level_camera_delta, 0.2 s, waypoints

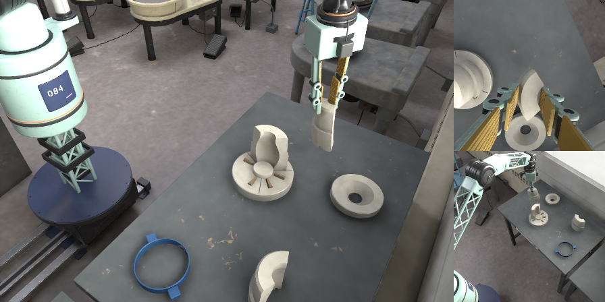R 270 599 798, 9 100 1, 95 -8 31, 38. Camera 808, 0 70 71, 100 0 0

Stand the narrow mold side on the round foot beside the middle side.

R493500476495469502462
